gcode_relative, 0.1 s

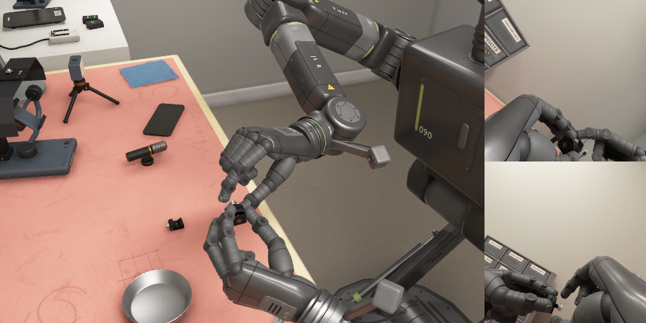R 586 104 221, 79 27 -55, 55 8 83, 14, tips 15 26 124, 15 67 125, 7 43 74, -10 40 66, -22 39 60. L 593 129 214, -12 -96 24, -98 7 -18, 14, tips 15 -30 124, 24 -58 125, 7 -61 125, -10 -43 56, -22 -42 51. Camera 771 526 616, -34 -74 -58, -91 42 0

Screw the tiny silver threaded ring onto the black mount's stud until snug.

T1 G91 G1 X-0.3 Y-0.6 Z0.4 A2.4 B0.8 C2.7 S14.2
T2 G91 G1 X0.1 Y-0.6 Z0.5 A0.2 B1.3 C-0.3 S0.2
